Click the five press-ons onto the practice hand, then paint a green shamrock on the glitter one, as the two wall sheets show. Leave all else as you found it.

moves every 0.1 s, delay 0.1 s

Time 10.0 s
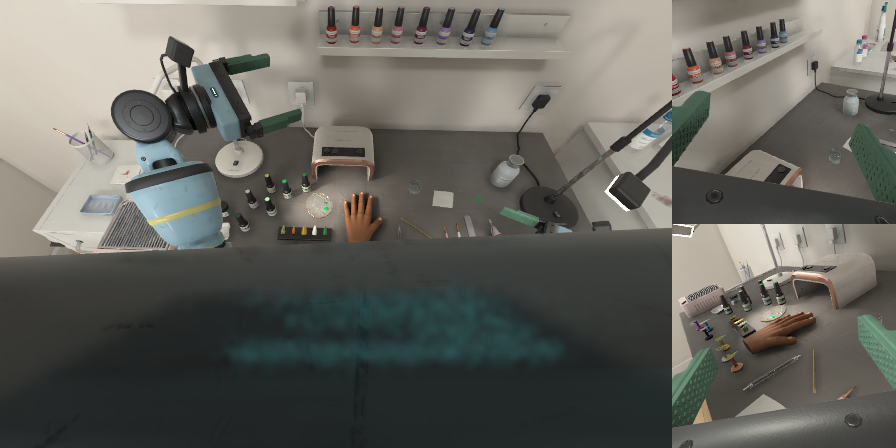C561 R590627318415508552553509585110e627595218 L478570358584510554549531418110e451612271 E497561

hold
B500499500
B500495500
B500490500
B500485500
B501481500
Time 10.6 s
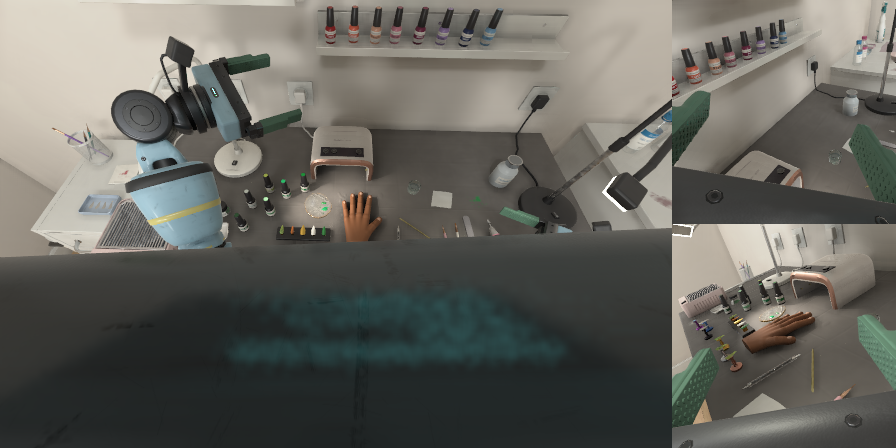C561 R590627318415508552553509585110e627595218 L478570358584510554549531418110e452612271 E497561

B501476500
B501473500
B501470500
B501467500
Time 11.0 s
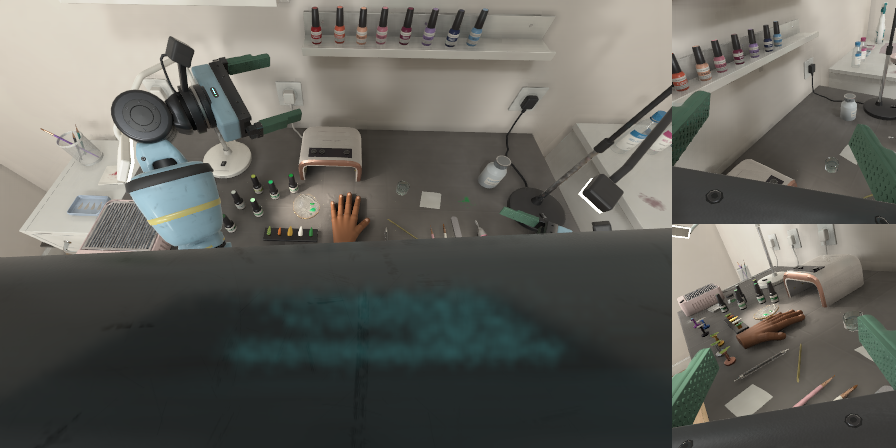C561 R590627318415508552553509585110e627595218 L478570358584510554549531418110e452612271 E497561

B501465501
B501464501
B501463500
B501462500
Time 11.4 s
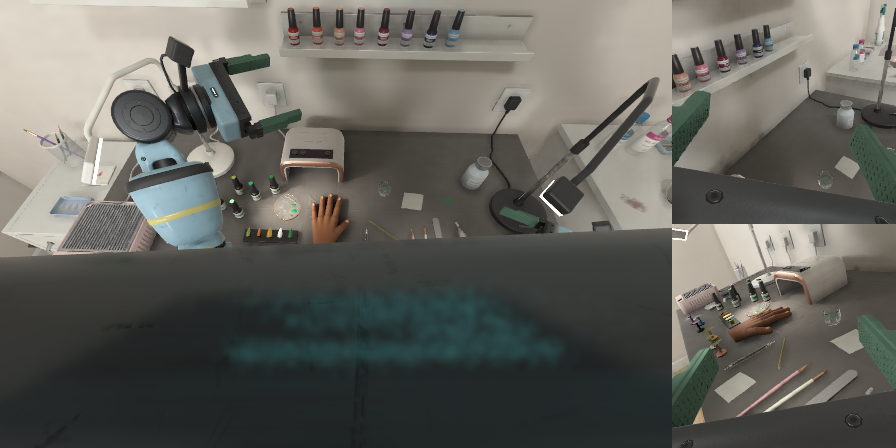C561 R590627318415508552553509585110e627595218 L478570358584510554549531418110e451612271 E497561

B501463500
B501465500
B501467500
B501469500
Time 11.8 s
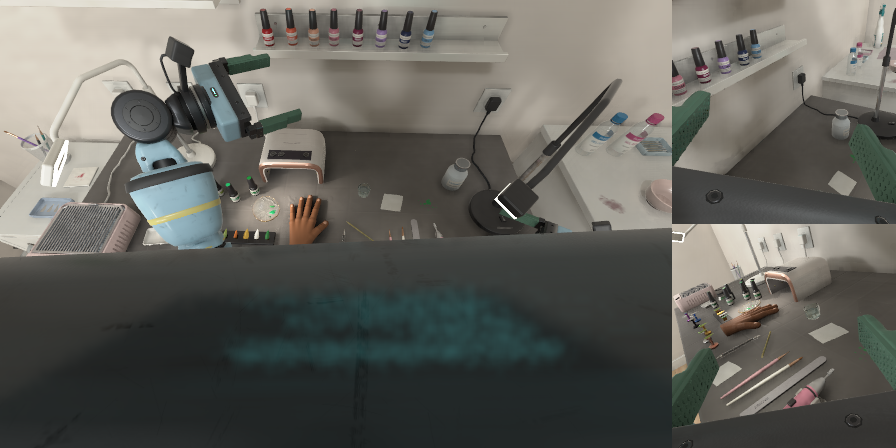C561 R589627318415508552553509585110e626595218 L478570358584510554549531418110e451612271 E497561

B500472500
B500475501
B501479501
B501484500
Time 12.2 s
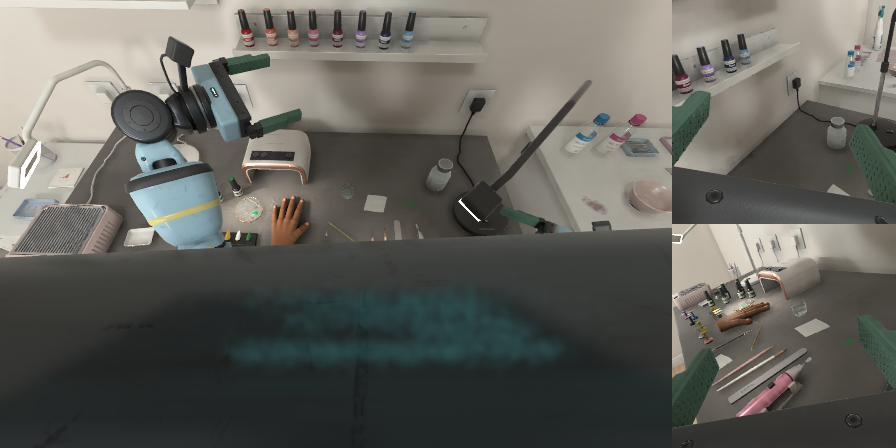C561 R589627318415508552553509585110e627595218 L478570358584510554549531418110e451612271 E497561

B500489500
B500494500
hold
hold
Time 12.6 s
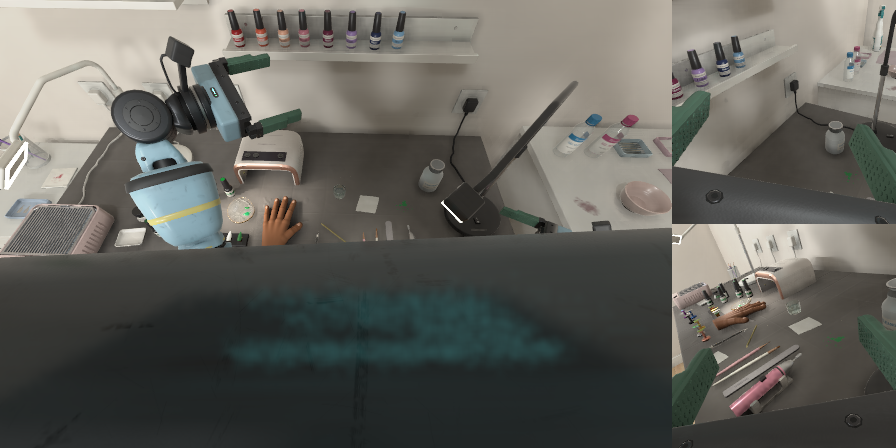C561 R589627318415508552553509585110e627595219 L478570358584510554549531418110e451612271 E497561

hold
hold
hold
E505494
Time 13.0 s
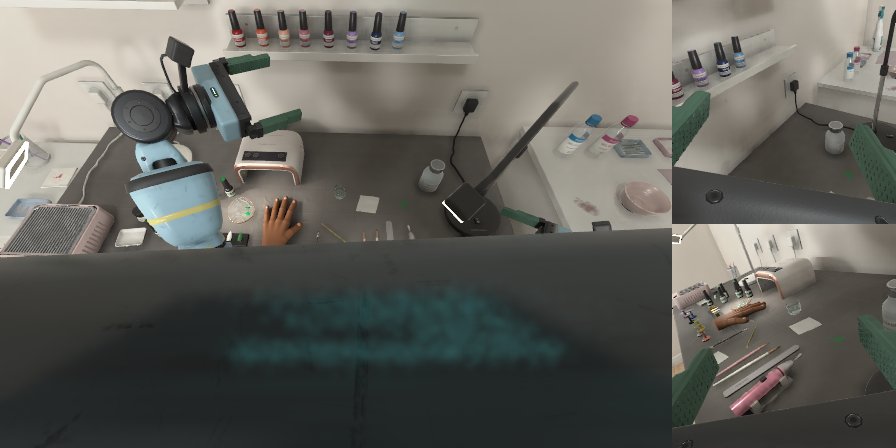C561 R590627318415508552553509585110e627595218 L478570358584510554549531418110e451612271 E497561

E525473
E553444
E575421
E578418
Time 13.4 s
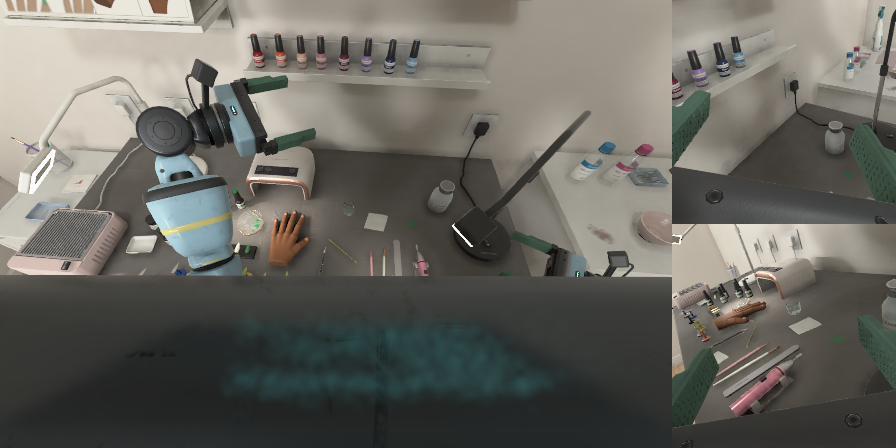C555 R596629309420508559560509580110e625597206 L488572358588510547542531414110e455614274 E502555

E559439
hold
hold
hold
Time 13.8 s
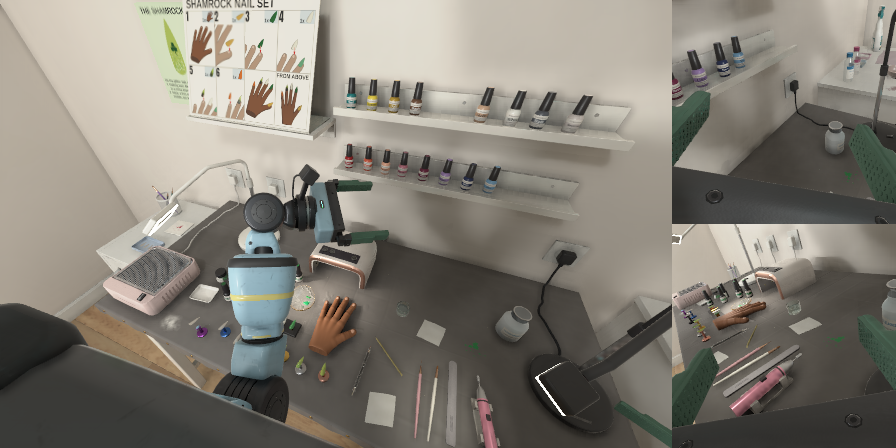C538 R614635276440508579580509560110e613603169 L524578353598510520516531406110e468619282 E518538

hold
hold
hold
L497502500505500502460e488503503
L494503499511501505460e476506506
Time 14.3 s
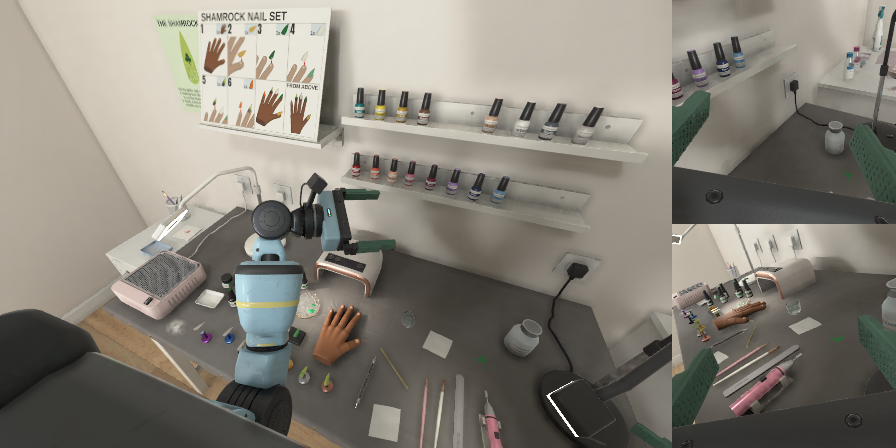C538 R615635275440508580580509559110e612603168 L525578353598510519515532406110e469619282 E519538

L490505498517502508460e473505507
L487507498522503510460
L485510498529505512460
L482513498534506515460
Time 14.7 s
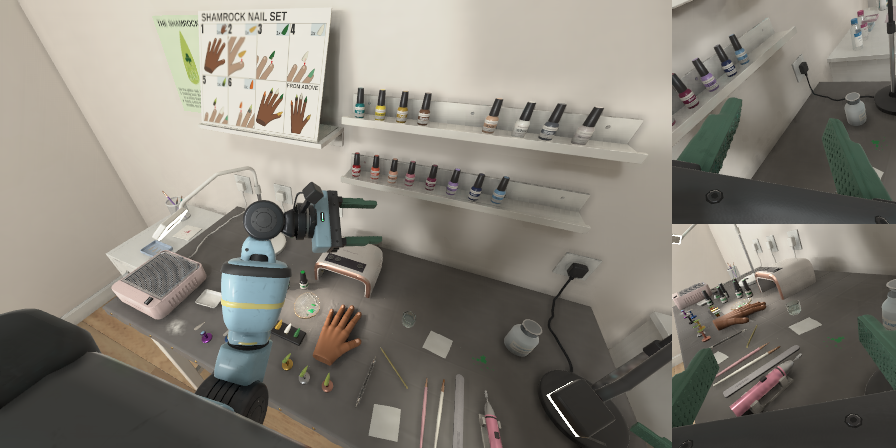C538 R615635275440508580580509559110e612603168 L521581352597517520506558419057e458622285 E519538

L480514497535507516500
L480514497535508516500
L481514498535509517500
L482515498535510517500
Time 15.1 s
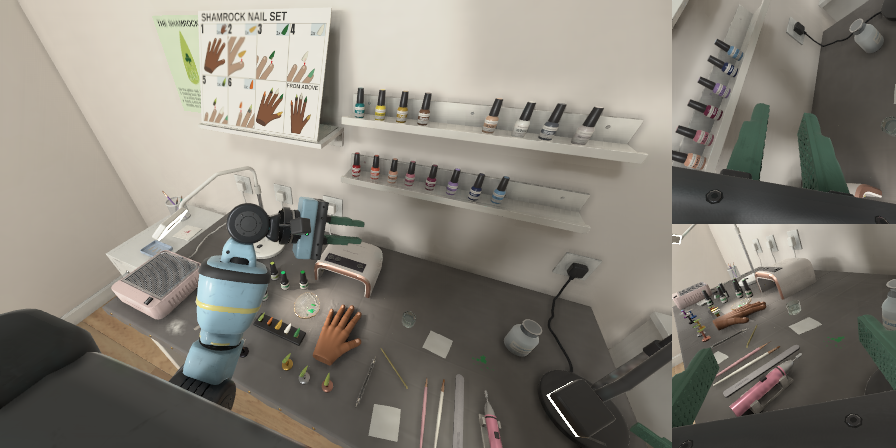C538 R615635275440508580580509559110e612603168 L511587351593531522477591466024e440623287 E519538

L482516497534511517500
L482517498533512517500
L482517498533514518500
L482517498533514518500e471495500
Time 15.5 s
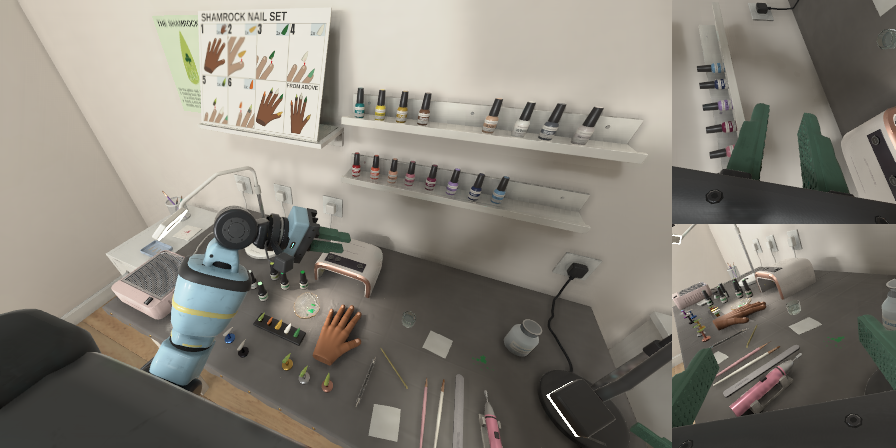C538 R615635275440508580580509559110e612603168 L505593350588541524455588513024e429622287 E519538

L482518498532515518500e472494498
L482518498531516519500e471492498
L483518498531517519500
L483521498530518519500
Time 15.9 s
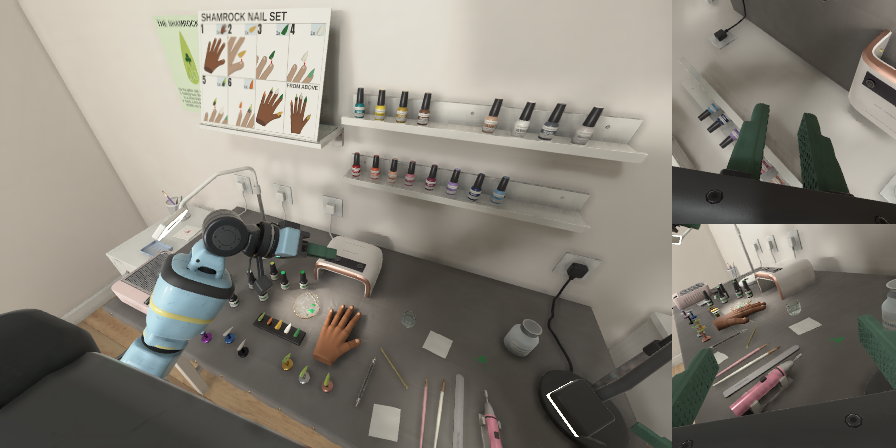C538 R615635275440508580580509559110e612603168 L497601349581553527443556561024e416619287 E519538

L483520498529519519500
L483520499528520520500
L484522499527521520500
L484522498527521520500
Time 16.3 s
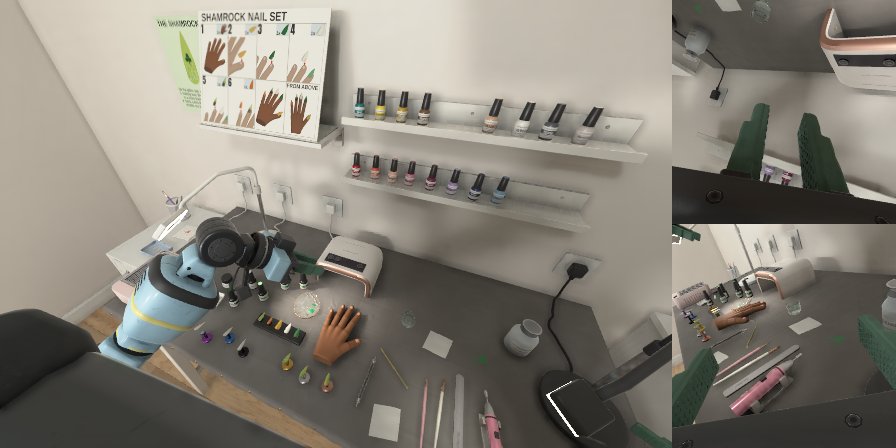C538 R615635275440508580580509559110e612603168 L490610349572563530457507590024e404614286 E519538

L484522498526522521500
L484522498525523521500
L484523499524524521500
L484524499523525521500e484487499
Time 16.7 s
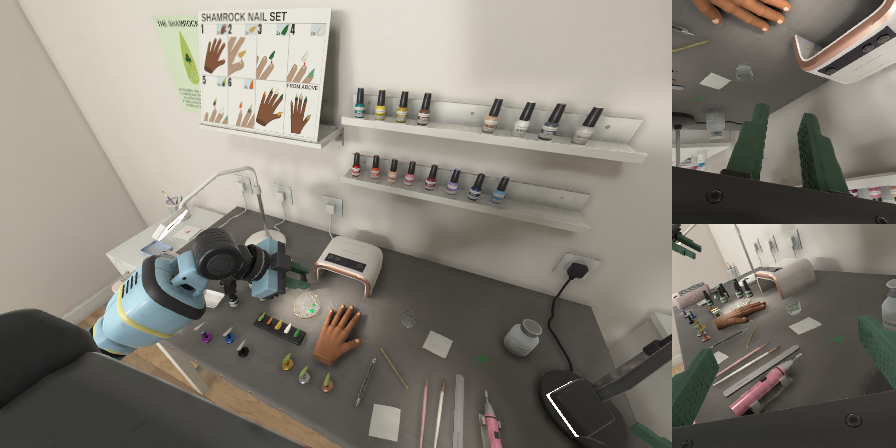C538 R615635275440508580580509559110e612603168 L483620348562572533494463593024e393607285 E519538

L485524499521525522500
L485525498520526522500
L485525498519527522500
L486526499518527523500
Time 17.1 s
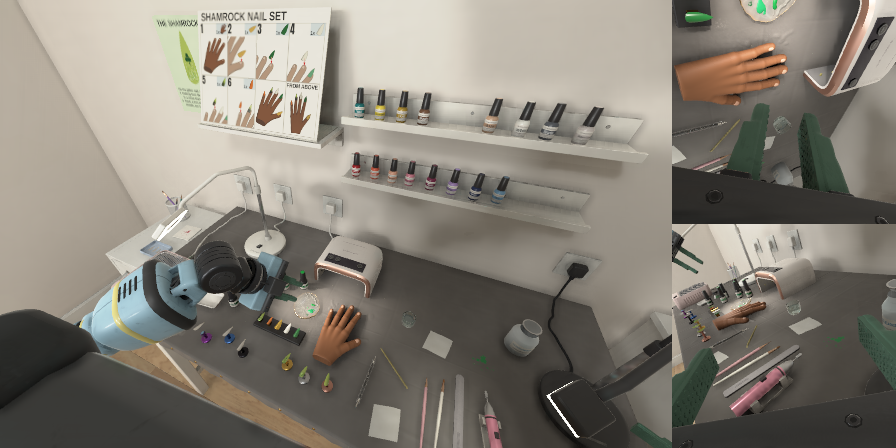C538 R614635275440508580580509559110e612603168 L476630347550579535542442570024e386601285 E519538

L486526499517528523500
L486527499516529523500
L486528499514529523500
L486528498513529523500
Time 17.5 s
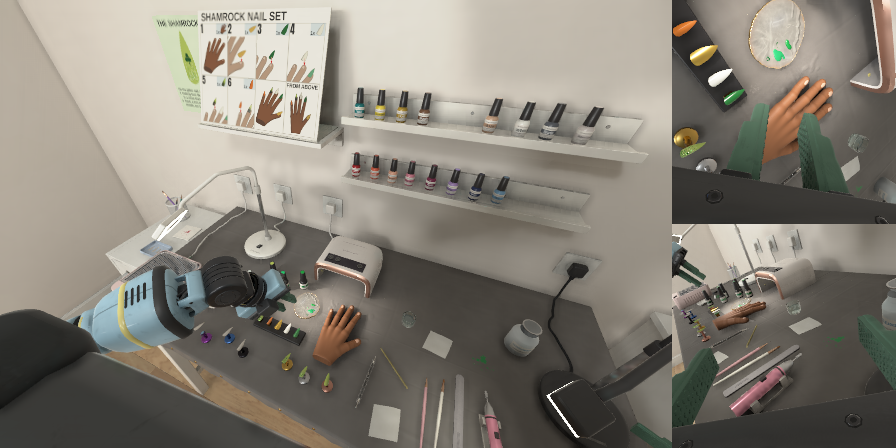C538 R615635274440508580580509559110e612603168 L470642346537585537583452529024e383596287 E519538

L486528498511530523500
L487528498510530523500
L489526499508527520500
L492522499505522517500
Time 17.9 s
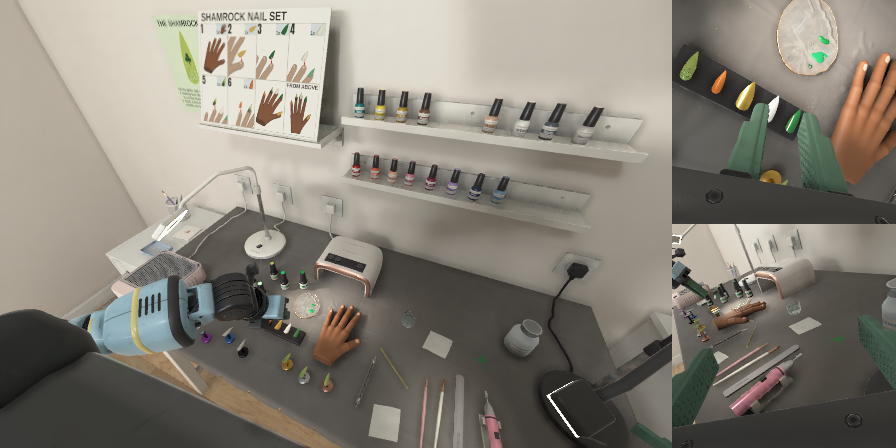C538 R615635274440508580580509559110e612603168 L464654346524590537597482482024e383594289 E519538

L494516499503516513500
L496511499502512509500
L497506499501506505500
hold
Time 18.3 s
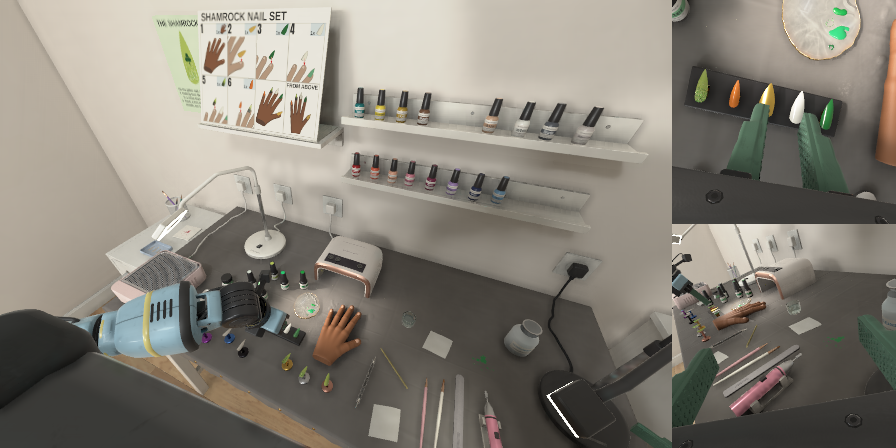C538 R615635274440508580580509559110e612603168 L462661345516592537591500459024e385594291 E519538

hold
L500507507500500499496
L499513513
L498516514500500500500
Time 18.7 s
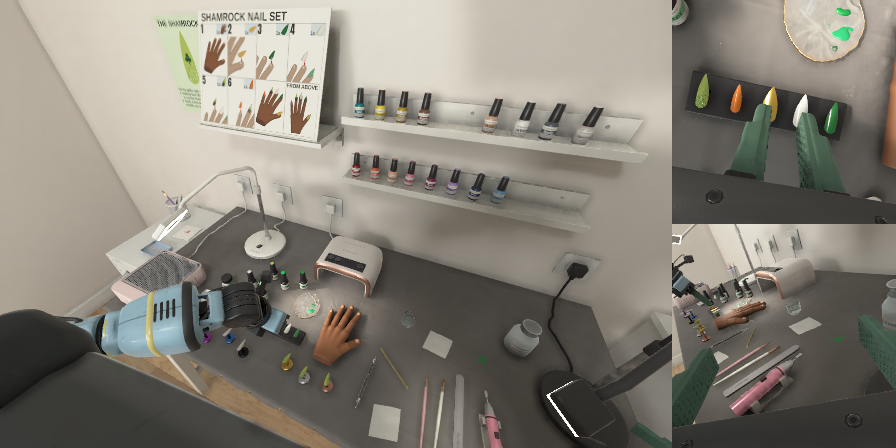C538 R615635275440508580580509559110e612603168 L462663347517591537591500459020e386595291 E519538

L499515512
L499512509
L500508505
L500504502
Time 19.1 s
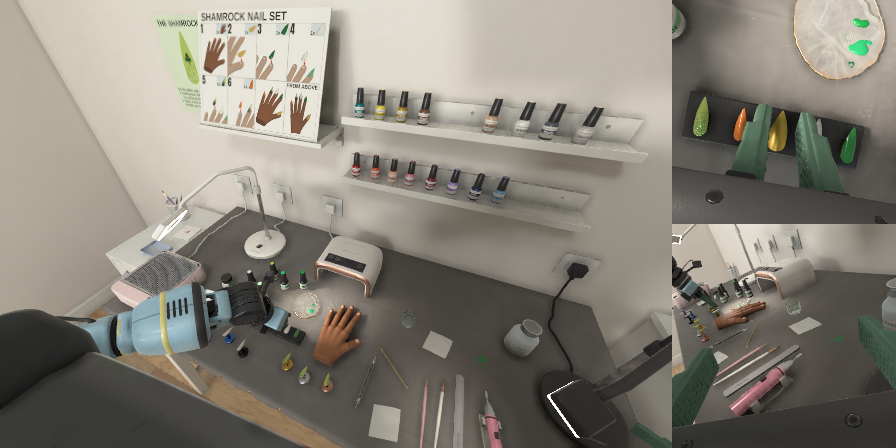C538 R615635274440508580580509559110e612603168 L461668352516591537591500459020e389597292 E519538

hold
hold
L500500500501504501500
L500500500501507503500
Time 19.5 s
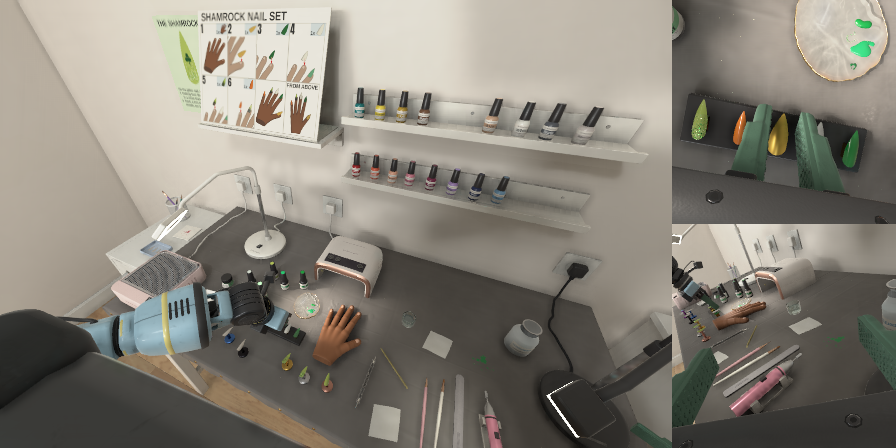C538 R615635274440508580580509559110e612603168 L461669352517591537591500459020e389598292 E519538

hold
hold
L500500500500500500491
hold
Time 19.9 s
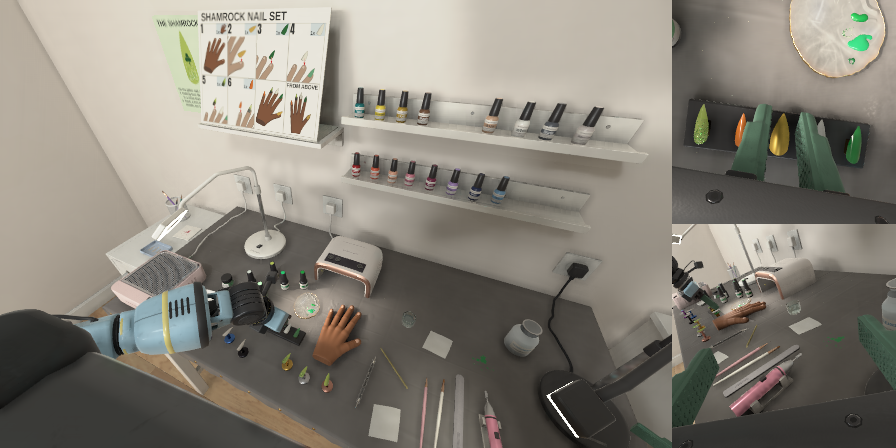C538 R615635274440508580580509559110e612603168 L461669352516592537589503454019e389597293 E519538

hold
L500500500500500500497
hold
L500500500500500500496
L500500500500500500509
L500500500500500500490
L500500500500500500509
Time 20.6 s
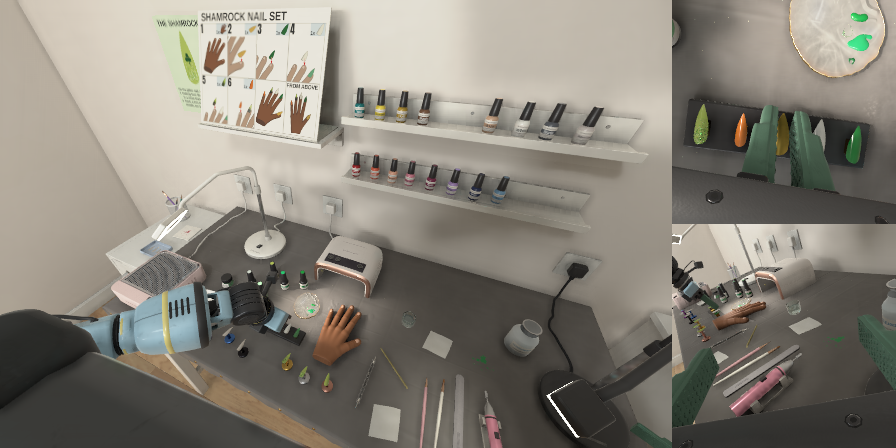C538 R615635274440508580580509559110e612603168 L461669352516592537589503454012e389597293 E519538

hold
hold
hold
hold
L506492498500502500507
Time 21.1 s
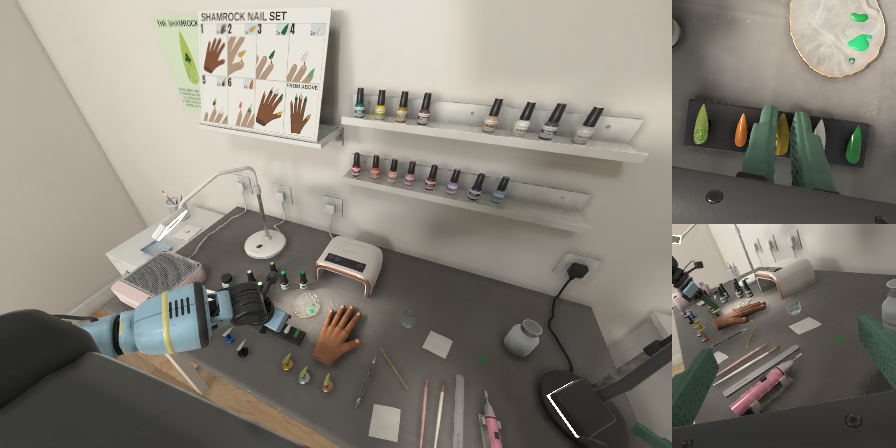C538 R615635274440508580580509559110e612603168 L461669352516592537589503454012e389597293 E519538

L514484495500506500500
L528484491500511500500
L540490487500515500500
L549495484500517500500
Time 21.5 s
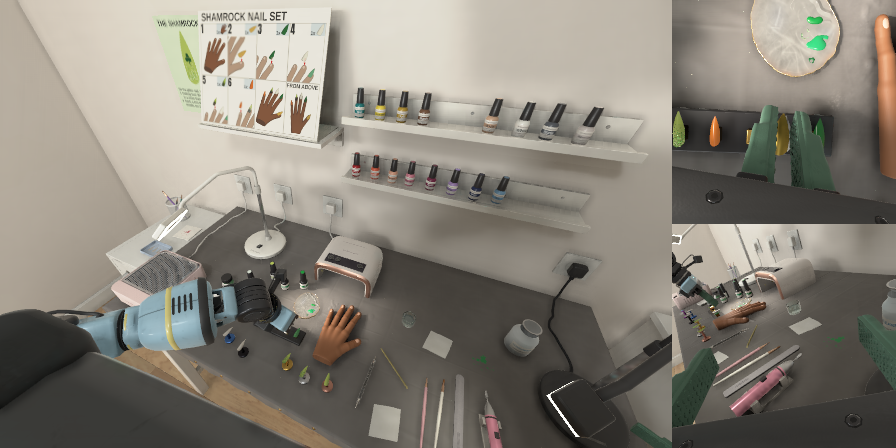C538 R615635275440508580580509559110e612603168 L472663348522591534581503441012e393598296 E519538

L552499483500519500500e530515510
L553501482500519500500
L553501483500519500500
L550502483500518500500
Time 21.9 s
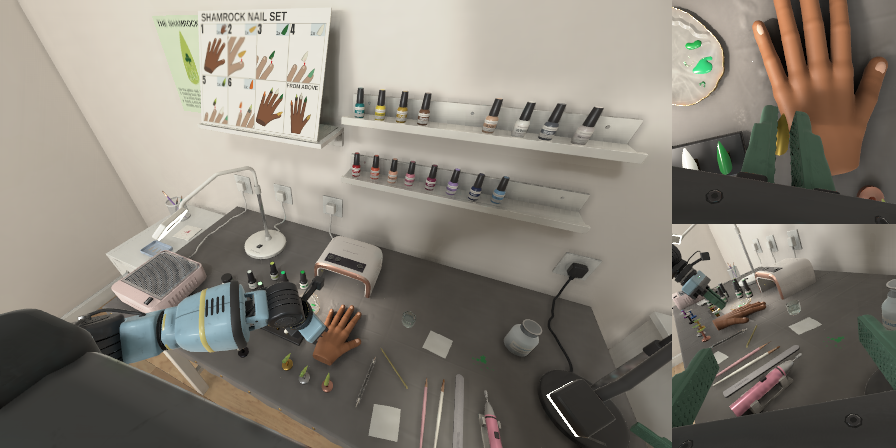C538 R615635275440508580580509559110e612603168 L492663342529591528564503423012e403602299 E519538

L546503485500517500500
L535503488500513500500
L522502492500508500500
L510502496500504500500e508498505
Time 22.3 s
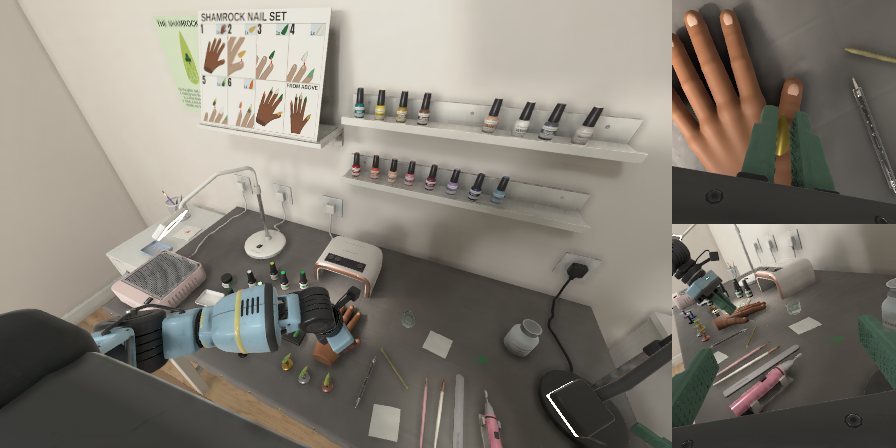C538 R614635275440508580580509559110e612603168 L510664336534592521545503411012e416605304 E519538

L503501499
hold
hold
hold
L508504505500501500500e509497506
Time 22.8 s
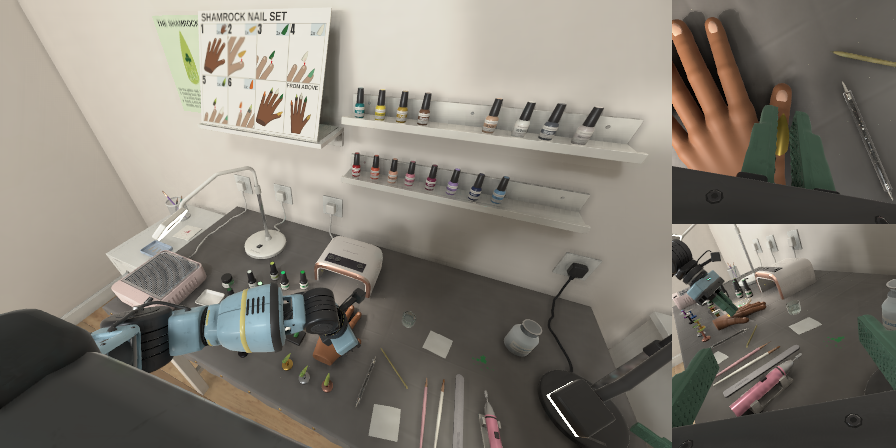C538 R615635275440508580580509559110e612603168 L511665335535592520543503410012e418605305 E519538

L516509510e518494511
L518510511500501500500e521496510
L514509510500501500500e517496508
L508508505e511496506
